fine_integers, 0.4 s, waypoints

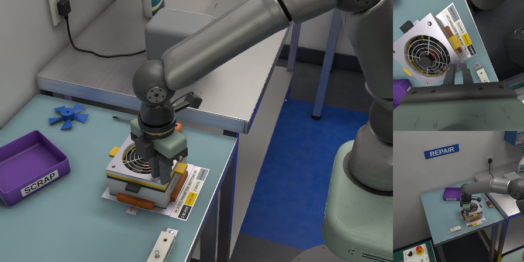R 475 275 894, 0 0 -100, -90 43 0, 17. Base. Camera 191 894 1586, 24 -72 -65, -95 -32 0
47480,27485,89416,16689,-26580,40,1664,0,0,0

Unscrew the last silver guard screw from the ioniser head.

47466,27520,89419,18017,-25702,19,359,-1,0,-1
